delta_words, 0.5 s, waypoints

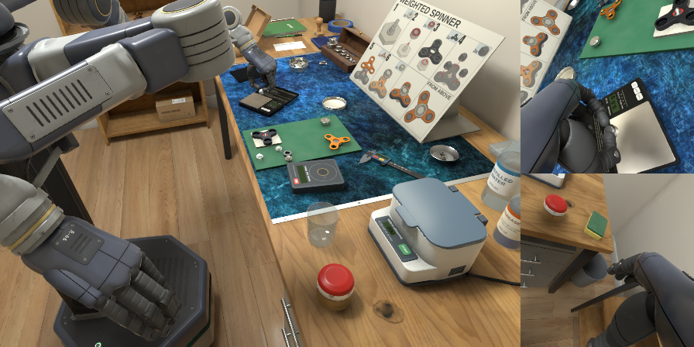R -185 407 248, 0 100 0, 97 0 -26, 96, tips 15 -12 123, 21 106 124, 4 106 125, -13 107 122, -28 104 102. L -19 553 1055, 0 100 0, -84 0 54, 2, tips 18 -34 106, 19 -57 108, 6 -44 64, -10 -42 58, -22 -41 52. Base. Camera 594, -3 65 76, 100 5 0

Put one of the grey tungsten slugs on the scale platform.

R near 1 L left 7 down 18 away 8 tipaway 0 close 2t500497499i500503499m500500500r500500500l501501501 B500499500
